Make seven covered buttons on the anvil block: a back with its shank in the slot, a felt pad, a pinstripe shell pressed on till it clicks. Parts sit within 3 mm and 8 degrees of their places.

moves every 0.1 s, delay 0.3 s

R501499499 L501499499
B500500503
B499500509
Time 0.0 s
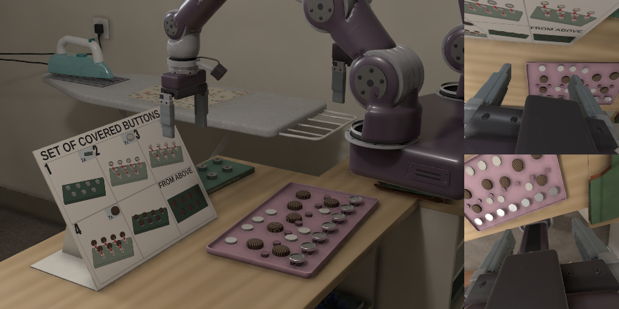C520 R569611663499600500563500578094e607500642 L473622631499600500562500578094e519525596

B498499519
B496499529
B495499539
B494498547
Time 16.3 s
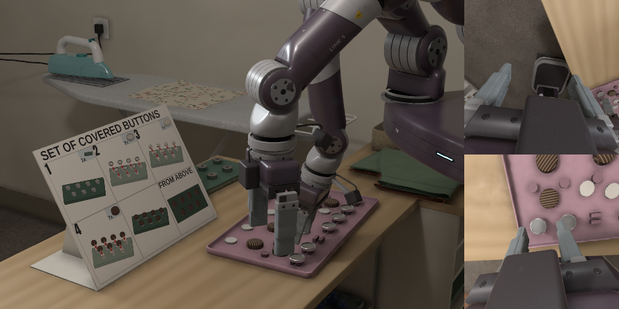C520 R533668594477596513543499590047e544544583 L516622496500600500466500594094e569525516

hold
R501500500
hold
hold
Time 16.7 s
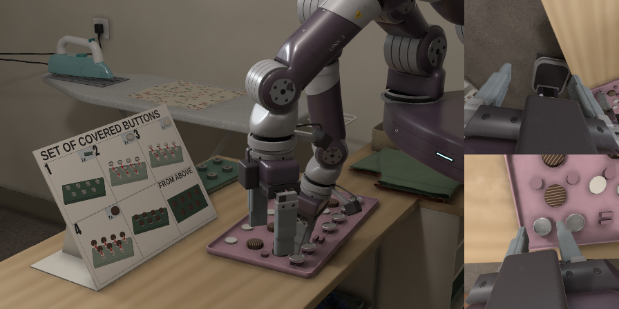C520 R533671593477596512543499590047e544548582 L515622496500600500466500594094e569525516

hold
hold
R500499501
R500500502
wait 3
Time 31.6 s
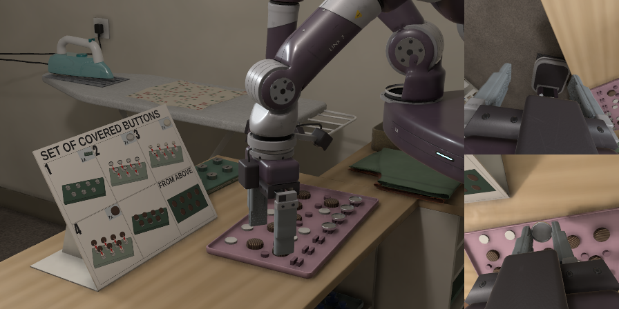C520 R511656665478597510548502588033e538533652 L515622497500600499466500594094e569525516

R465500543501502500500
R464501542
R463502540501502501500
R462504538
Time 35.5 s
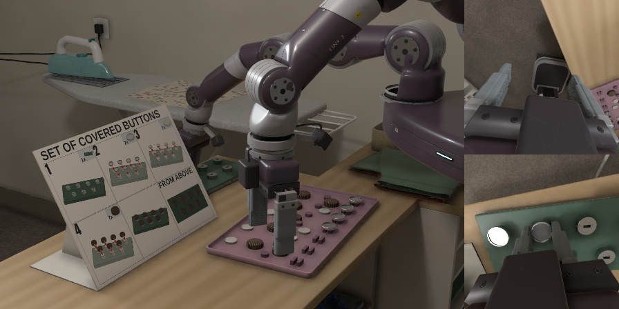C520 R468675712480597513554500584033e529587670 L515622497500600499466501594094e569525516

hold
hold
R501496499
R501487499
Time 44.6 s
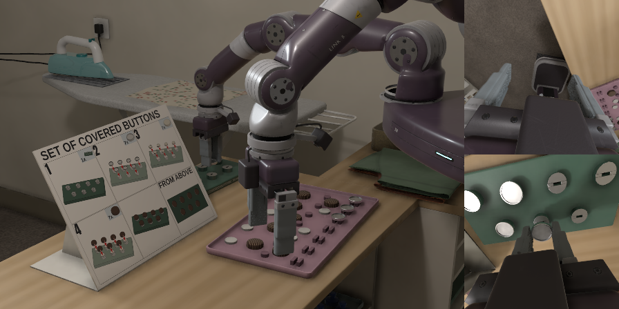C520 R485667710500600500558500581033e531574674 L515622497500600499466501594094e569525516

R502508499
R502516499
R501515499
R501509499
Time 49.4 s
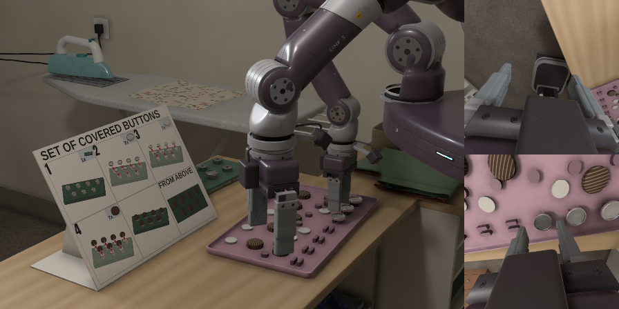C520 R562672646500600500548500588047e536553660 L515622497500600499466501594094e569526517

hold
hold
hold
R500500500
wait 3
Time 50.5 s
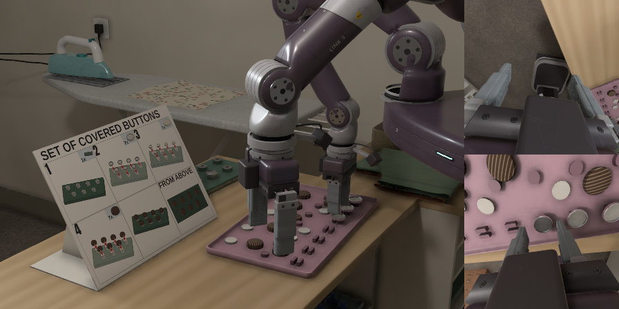C520 R561673646500600500548500588047e536554660 L515622496500600499466500594094e569526517

R501505500
R501503500
hold
hold
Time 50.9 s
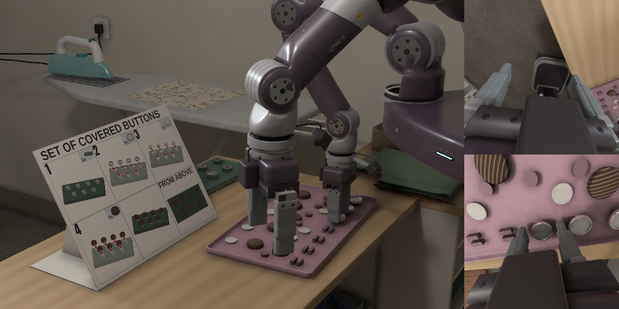C520 R562679646500600500548500588047e535561662 L515622497500600499466501594094e569526517

R501499500500500500478
hold
hold
hold
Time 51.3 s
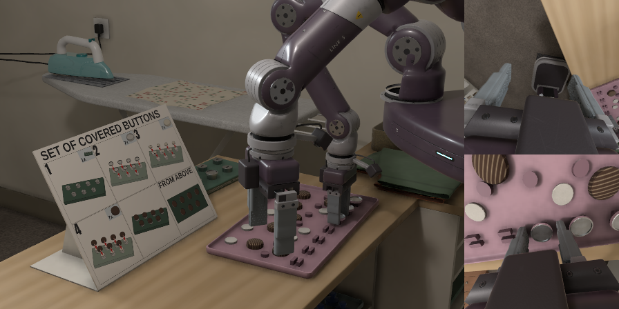C520 R562680647500600500548500588047e535562662 L515622497500600499466501594094e569526517

R501497500
R501489500
R500479501
R494471507
R487468515500501500500
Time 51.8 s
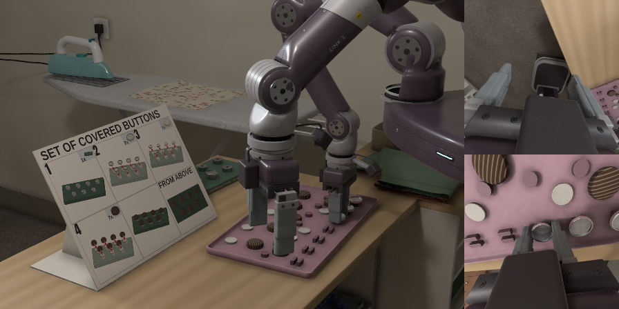C520 R562680647500600500548500588033e535561662 L515622497500600499466501594094e569526517

R477471526
R469476536500502500500
R464482541
R463486542501502500500
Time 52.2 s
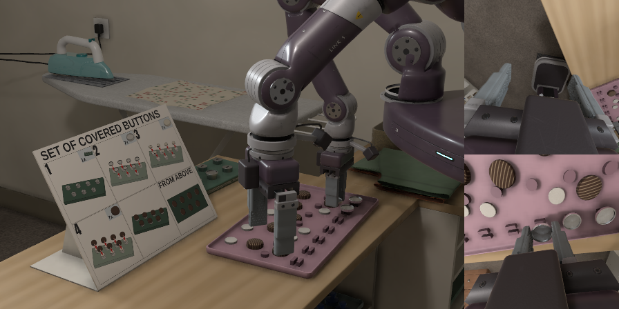C520 R559669650500600500548500588033e539548662 L515622496500600499466500594094e569526517

R463489542501502500500
R463491543501502500500
R463494542500502500500
R463495543501502501500
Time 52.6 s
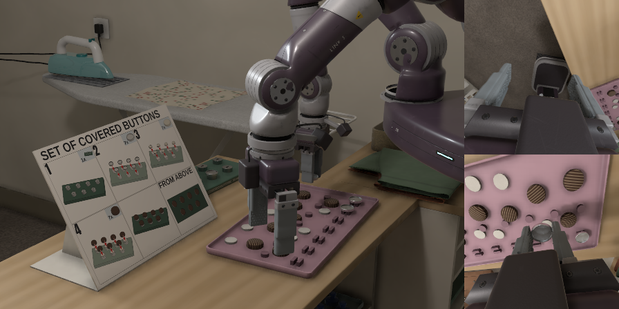C520 R544660668500600500551500586033e545534667 L515622497500600499466500594094e569526517

R463496543501502501500
R463498543501502501500
R463499543501502501500
R463501542501502501500
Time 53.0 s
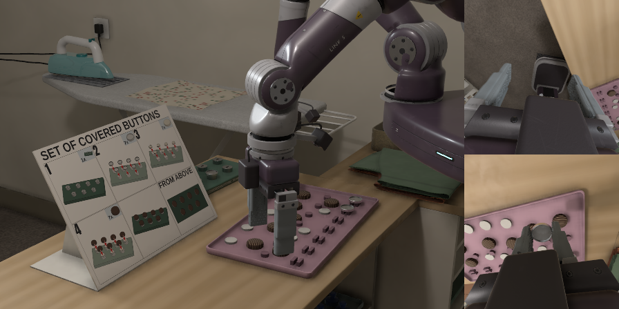C520 R530658684500600500553500585033e545535670 L515622497500600499466500594094e569526517

R463503542501502501500
R464504542501502501500
R467506539502502501500
R471509534502502501500
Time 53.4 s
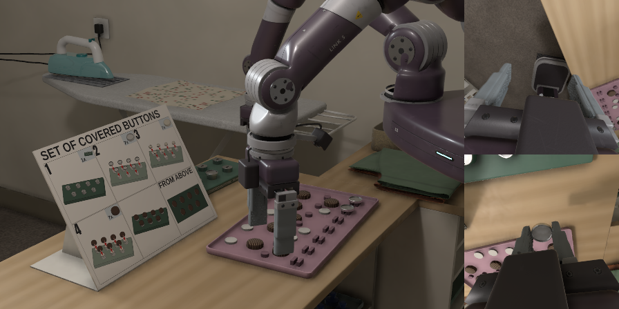C520 R514657703500600500555500583033e542544676 L515622497500600499466501594094e569526517

R477512526501502501500
R484515518
R493515509
R499512502
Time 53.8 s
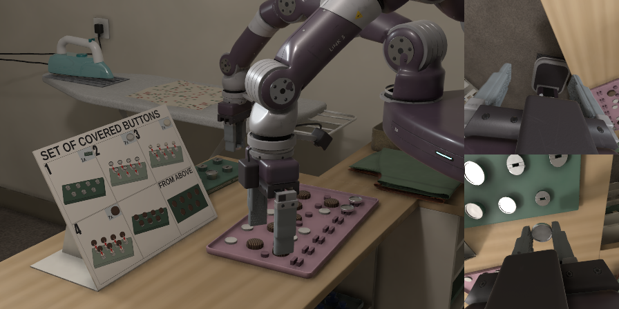C520 R500660719500600500557500582033e539561681 L515622497500600499466501594094e569526517

R501508499
R501504499
hold
hold
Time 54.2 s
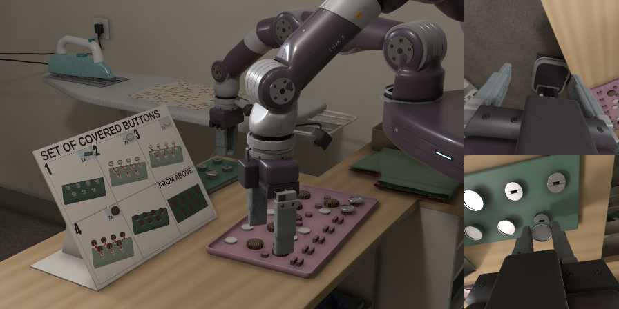C520 R495666725499600500558500581033e538574682 L515622497500600499466501594094e569526516

hold
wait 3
R502498498
hold
hold
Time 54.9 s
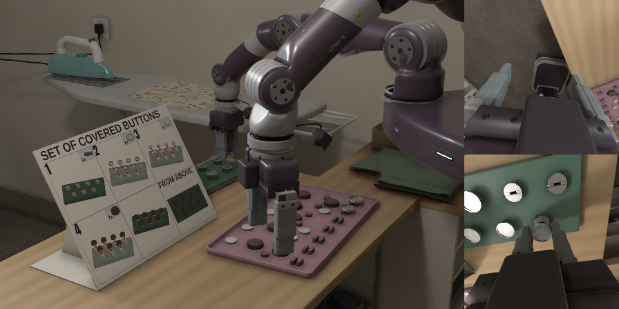C520 R495667725499600501558500581033e538575682 L515622497500600499466501594094e569526517

hold
R501508500
R501516500
R502515499
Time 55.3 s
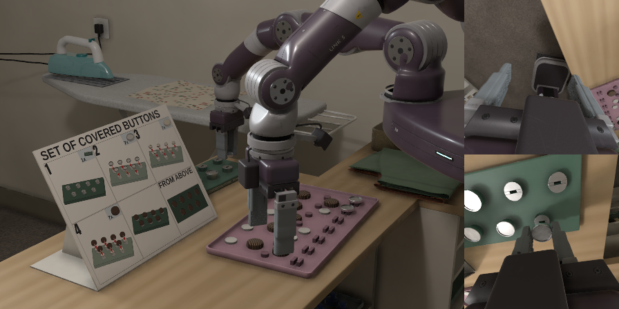C520 R495667724499600501558500581033e538574682 L515622497500600499466501594094e569526517

R501509499
R501506499
R501505499
R502504499
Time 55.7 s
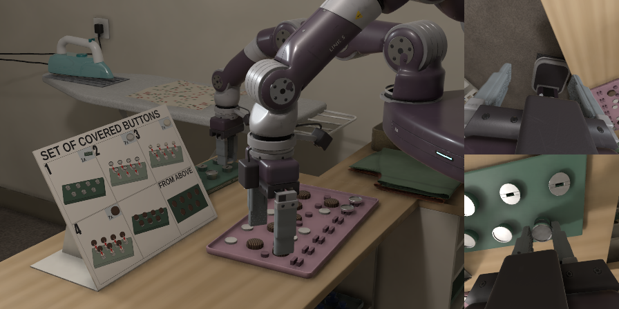C520 R495672724499600500558500581033e538580682 L515622497500600499466501594094e569526517

R502503500
R501501500
hold
hold
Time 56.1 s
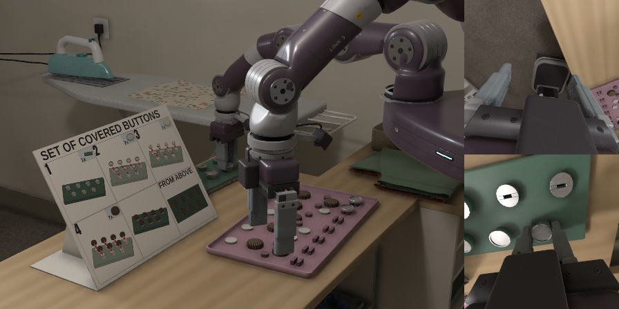C520 R495675724499600501558500581033e538583682 L515622497500600499466501594094e569526517

R501500499500500500514
hold
hold
hold
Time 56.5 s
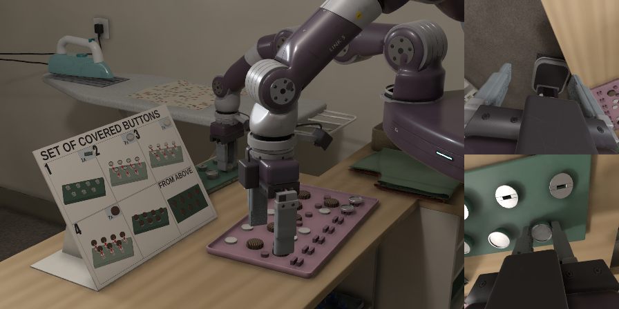C520 R495675725499600501558500581033e538584682 L515622497500600499466501594094e569526517

R502496499
R502487499
R503478498
R510475492501500501500
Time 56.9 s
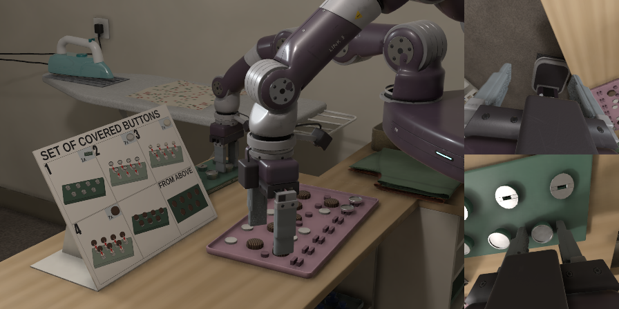C520 R495676725499600501558500581047e538584682 L515622497500600499466501594094e569526517

R521477483501500502500
R531481474502499502500
R538485468502499501500
R542489465502499501500
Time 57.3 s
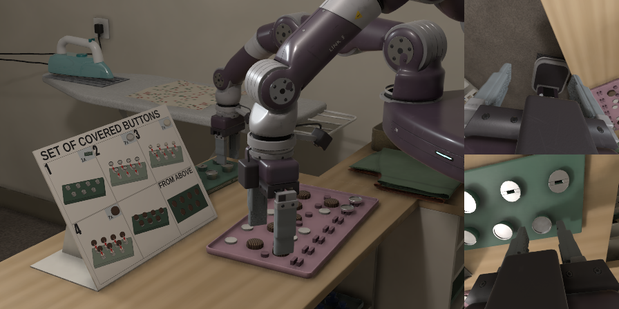C520 R497669723498600501558500581047e538573682 L515622497500600499466501594094e569526517

R542492465501499502500
R542494465501498502500
R542496465502499502500
R542497464502499501500e509480494 Le500501500
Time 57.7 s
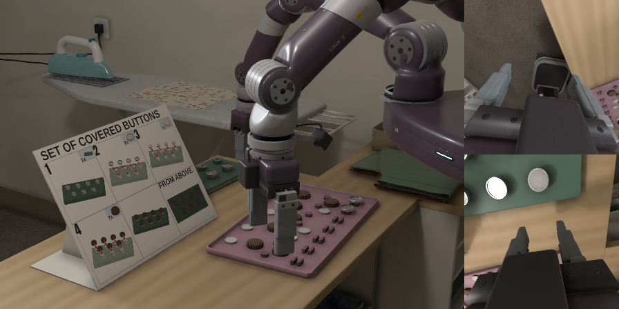C520 R511663711495600505558498582047e542551679 L515622497500600499466501594094e569526517

R542498464501499501500e509485495
R542499465502499502500
R542500465502499502500
R542500465502499501500
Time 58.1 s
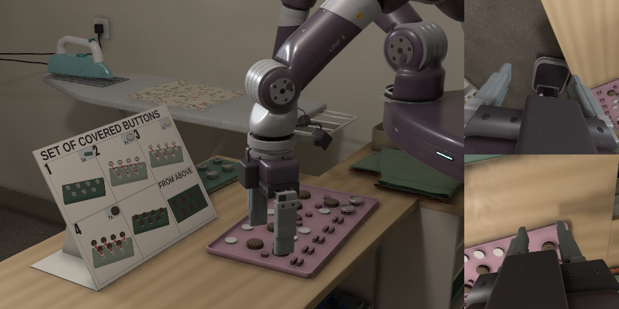C520 R528662696492599509556497583047e547540675 L516622497500600499466501594094e569526517

R542501464502499501500
R542503464502499502500
R541505465501498503500
R538506468500498504500
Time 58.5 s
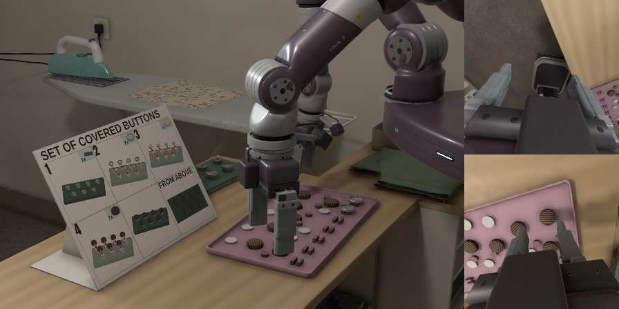C520 R545662681489599512555496584047e551537673 L515622497500600499466501594094e570526517

R533508471499499505500e514532523
R525511477499499504500e515536524
R518513484499499503500
R510513491499500502500
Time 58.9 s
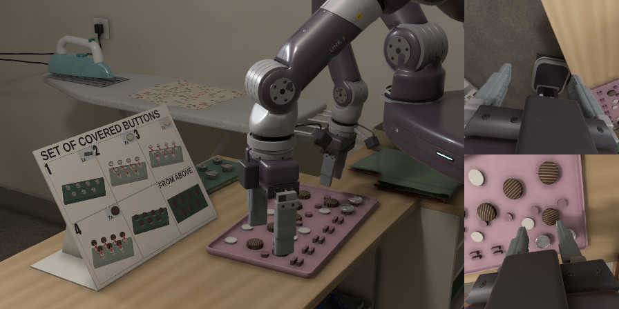C520 R561664666485598514553496585047e555544677 L515622496500600499466500594094e569526517

R504511496
R501508498
R501504500
hold
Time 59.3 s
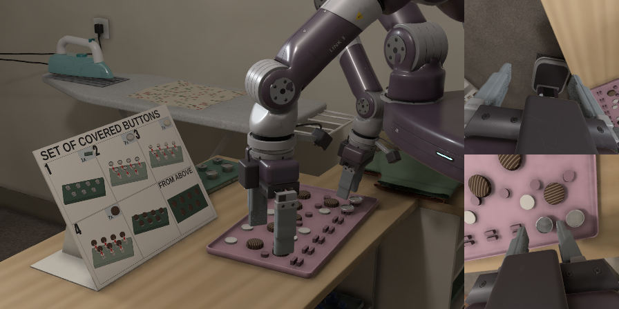C520 R569670659480597512552500585047e561557685 L515622497500600499466501594094e569526517

hold
hold
hold
hold
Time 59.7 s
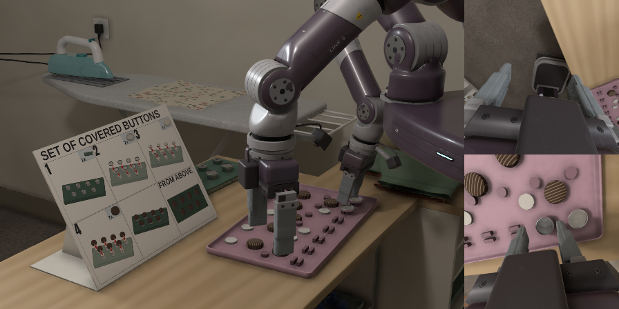C520 R569672659480597512552500585047e561560685 L515622497500600499466501594094e569526517

R500500500
hold
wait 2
R503509501
R504518502
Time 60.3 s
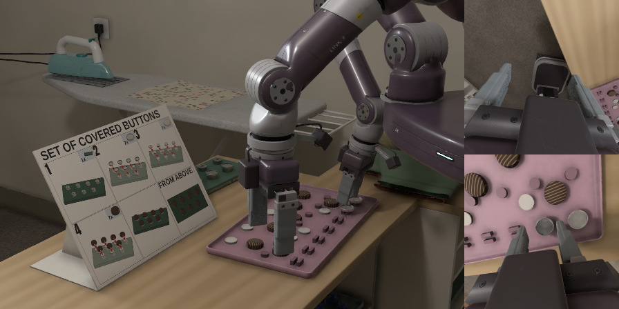C520 R569672659480597512552500585047e561560685 L515622497500600499466501594094e569526517

R504517501
R502510500
R501505500
R501502500
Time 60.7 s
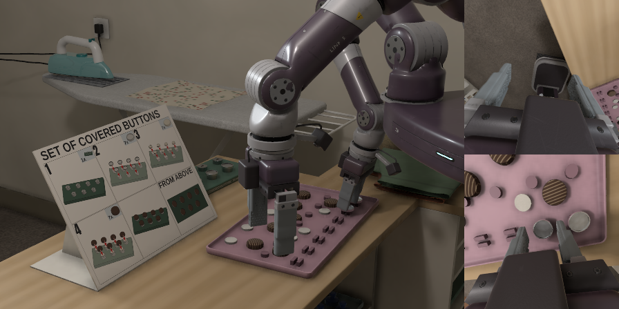C520 R569677660480597512552500585047e562564686 L515622497500600499466500594094e569526517

hold
R501500499
R501500499500500500478
hold
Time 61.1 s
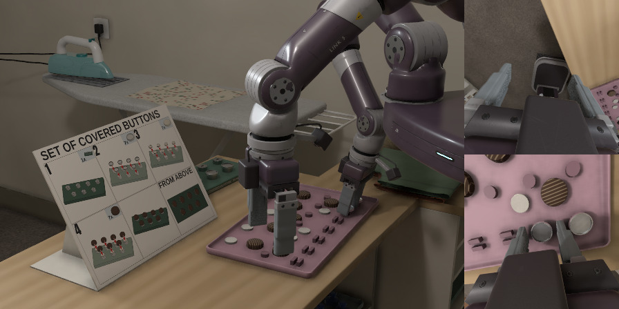C520 R570680660480597512552500585047e563568687 L515622497500600499466501594094e569526517

hold
hold
R501497500
R501488500
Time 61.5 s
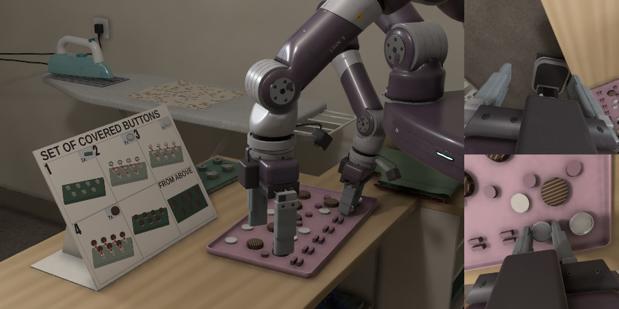C520 R569680660480597512552500585033e562568687 L515622497500600499466501594094e569526517

R500478501
R494471506501500500500
R485469512502501499500
R473471521503501498500
R464475528503502497500
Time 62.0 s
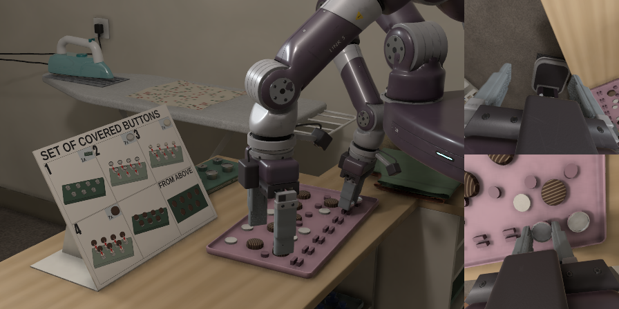C520 R569675660480597512552500585033e563563686 L515622497500600499466501594094e569526517

R458480531502502498500
R455485532501502499500
R455488532500502501500
R455490532
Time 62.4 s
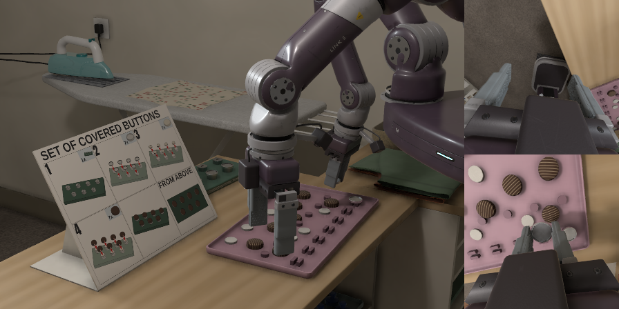C520 R559663668483597516554496584033e554543677 L515622496500600499466501594094e569526517

R455492532500501501500
R454494532499501501500
R454495532499502501500
R455496532500502501500
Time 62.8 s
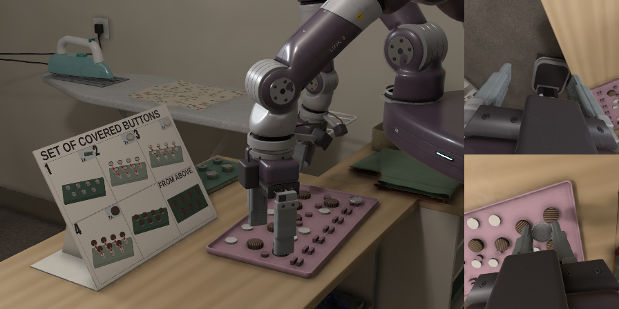C520 R540658682484597516556495583033e550534671 L515622497500600499466501594094e570526517

R455497532
R455498532500501502500
R455500532500502502500
R454501531500502502500
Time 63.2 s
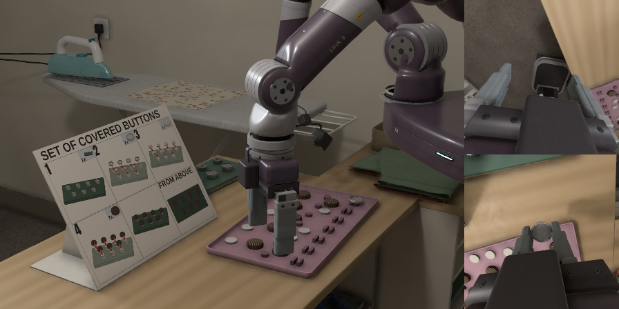C520 R521656696484598515558497581033e546536671 L515622497500600499466501594094e570526517

R455503531500502501500
R456505531500502501500
R459507529
R464509526501501502500
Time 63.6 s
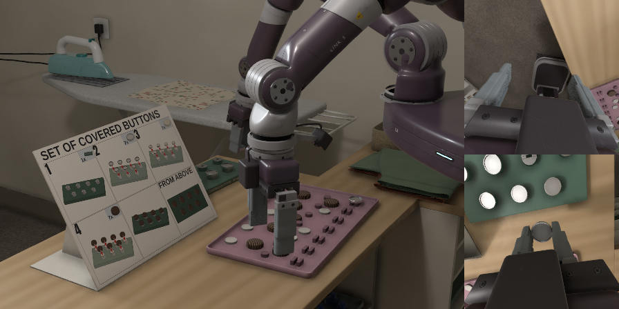C520 R501656710483597515560499580033e541545674 L515622497500600499466501594094e570526517

R473512520501502502500
R481514514
R491514507
R498512501
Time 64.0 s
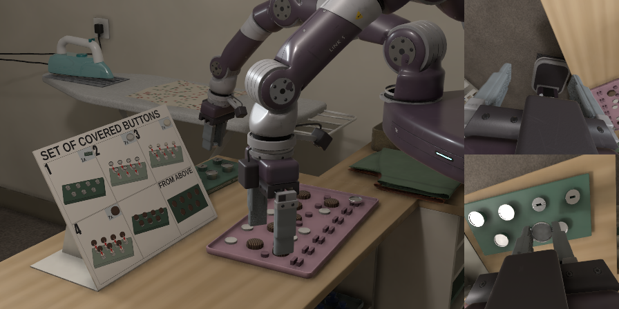C520 R484659722483598514562500579033e535563677 L515622497500600499466501594094e570526517

R501508499
R502504499
hold
hold
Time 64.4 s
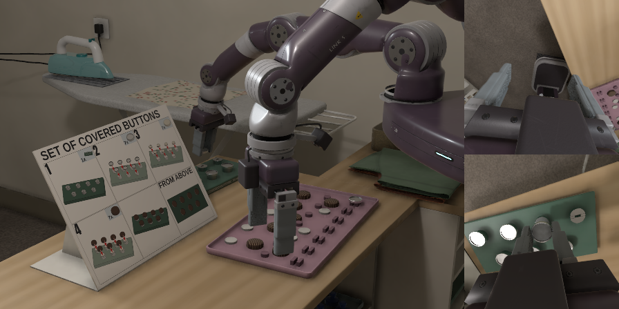C520 R478665726482597515563500578033e534576678 L515622497500600499466501594094e570526517

hold
hold
hold
hold
R501498499
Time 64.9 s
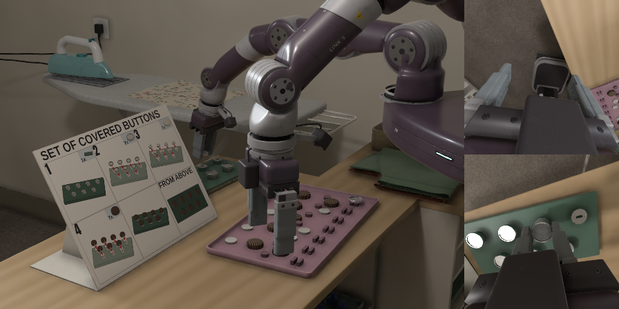C520 R478666726482597515563500578033e534577678 L515622497500600499466501594094e570526517

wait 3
R502508499
R501517500
R501516500
R501510500
R502507499
R502505499
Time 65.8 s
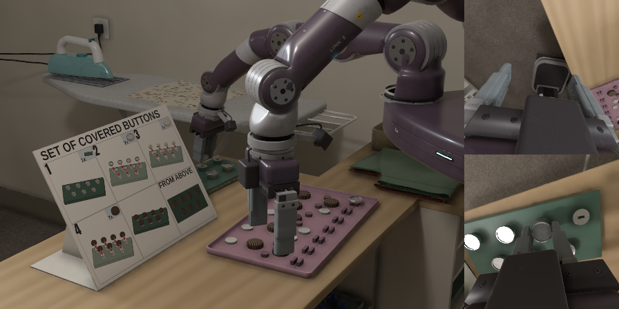C520 R478670726482597515563500578033e534582678 L515622497500600499466501594094e570526517

R501504499
R501502499
R501500500
hold
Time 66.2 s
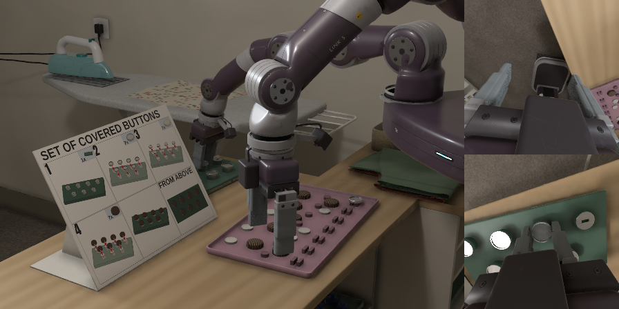C520 R478675726482597515563500578033e535588677 L515622497500600499466501594094e570526517

R502500499
hold
hold
R502500499500500500514
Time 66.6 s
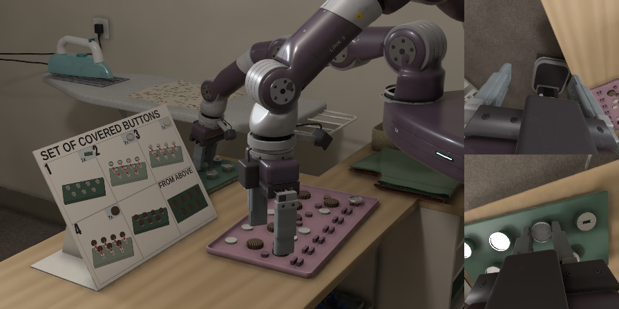C520 R478675727482597515563500578033e535588677 L515622497500600499466501594094e570526517

hold
hold
hold
R501496499
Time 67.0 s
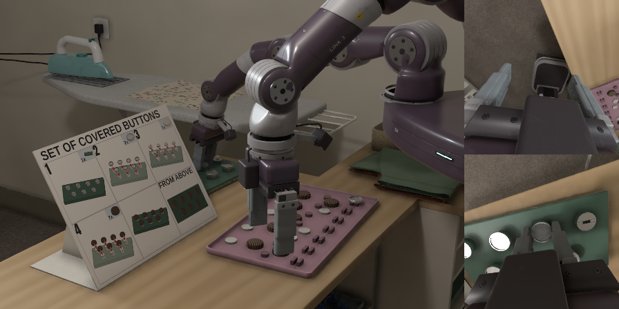C520 R478675727482597515563500578034e535588677 L515622497500600499466501594094e570526517

R501487499
R503478498
R512474494
R524476488500499500500
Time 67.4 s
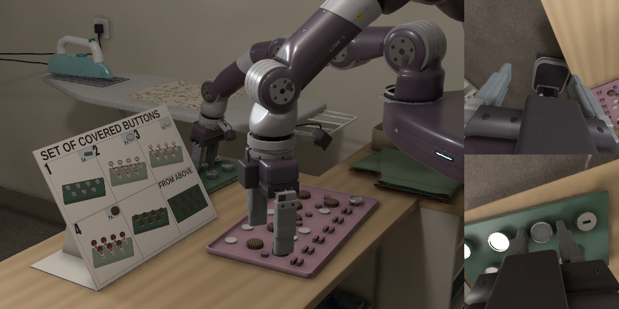C520 R478675727482597515563500578047e535588677 L515622497500600499466501594094e570526517

R537480481
R546485477501499499500
R550489475501498499500
R550491475501498499500
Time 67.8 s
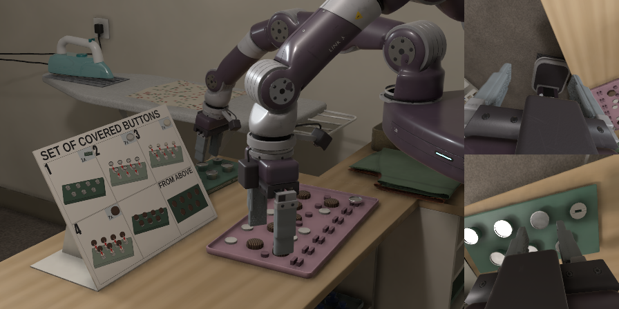C520 R482667724481597515562500578047e535570678 L515622497500600499466501594094e570526517

R550494475501498499500
R550496475501498499500
R550497475501499499500
R550497475501499499500e513482501 Le500501500
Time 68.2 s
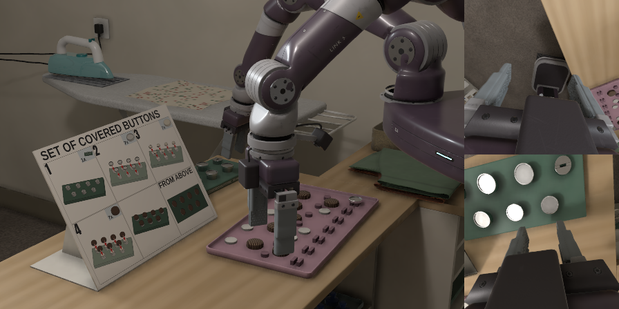C520 R502662714481597517561498579047e541550677 L515622497500600499466501594094e570526517

R551498475501498499500
R551499475501498498500
R551500475501499498500
R550501475502499498500
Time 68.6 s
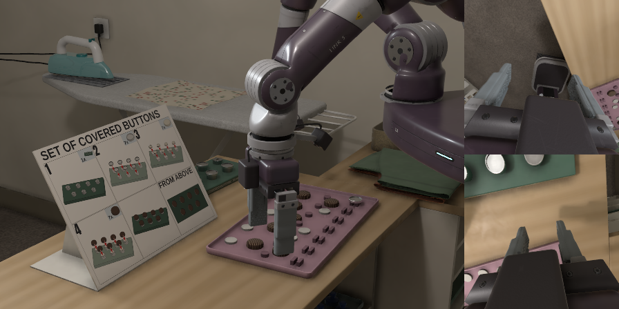C520 R522661703481596519559495581047e547540676 L515622497500600499466501594094e570526517

R550502475502499498500
R550503475502499498500
R550504475501498500500
R548505475499498502500
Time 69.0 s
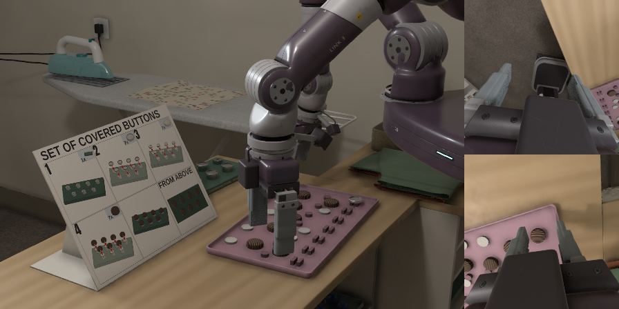C520 R545661691483596522557492582047e556538678 L515622497500600499466501594094e570526517

R544506476497498504500
R538508478496498505500
R529512482496498505500
R520514487496498503500
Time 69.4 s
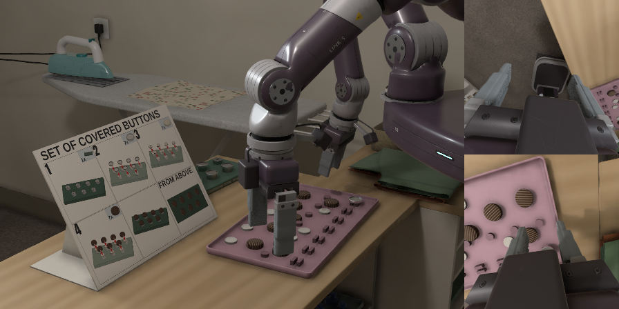C520 R563663682482596522555491583047e565542684 L515622497500600500466500594094e570526517

R511513493
R504511496499500500500
R501508499
R501504499
